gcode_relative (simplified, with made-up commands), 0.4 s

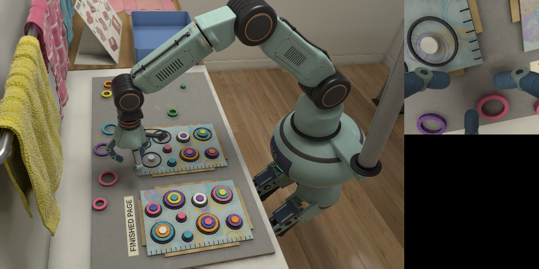R 559 10 61, 0 0 -100, 78 63 0, 53, tips 0 -35 137, 30 18 136, -30 17 136. Base. Camera 638 716 839, -28 -68 -68, -95 30 9

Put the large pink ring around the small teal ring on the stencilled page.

G91 G1 X61.5 Y8.7 Z-9.2 A0.0 B0.0 C0.0 S53.1
